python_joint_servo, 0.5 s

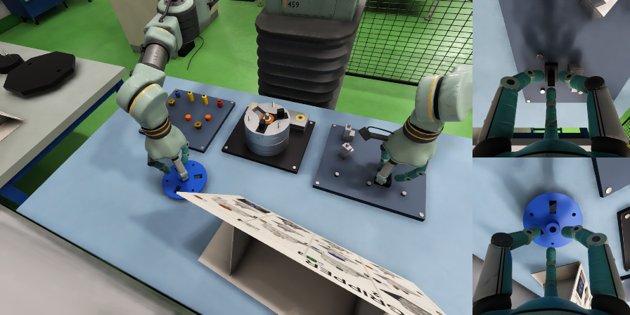R joints 88 11 -95 33 -119 103 51, 678 -175 62, 0 0 -100, -49 87 0, 39, tips 0 -28 147, 24 14 147, -24 14 147. L joints 95 54 -107 99 -117 92 -133, 498 330 43, 0 0 -100, -87 -50 0, 28, tips 0 22 147, 19 -11 147, -19 -11 147. Torso joints 371. Base. Camera 937 171 590, -52 -32 -79, -41 91 -10
right.servo_j([1.542, 0.184, -1.658, 0.576, -2.075, 1.803, 0.885])
right.gripper.move(0.039)
right.move_thumb(0.000, -0.028, 0.147)
right.move_index(0.024, 0.014, 0.147)
right.move_middle(-0.024, 0.014, 0.147)
left.servo_j([1.656, 0.945, -1.862, 1.728, -2.037, 1.601, -2.325])
left.gripper.move(0.028)
left.move_thumb(0.000, 0.022, 0.147)
left.move_index(0.019, -0.011, 0.147)
left.move_middle(-0.019, -0.011, 0.147)
torso.move(0.371)
base.move(0.000, 0.000, 0.000)

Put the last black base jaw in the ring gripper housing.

right.gripper.move(0.040)
left.servo_j([1.649, 0.946, -1.862, 1.727, -2.039, 1.594, -2.321])
left.gripper.move(0.017)
left.move_thumb(0.000, 0.016, 0.147)
left.move_index(0.014, -0.008, 0.147)
left.move_middle(-0.014, -0.008, 0.147)
